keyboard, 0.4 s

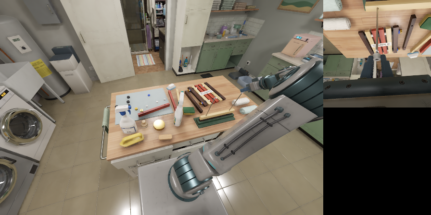R 528 437 544, -11 80 59, -96 6 -26, 16. Base. Head -14 48. Camera 725, 0 74 67, 100 0 0

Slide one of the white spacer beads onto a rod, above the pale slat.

> a1 f9 x7
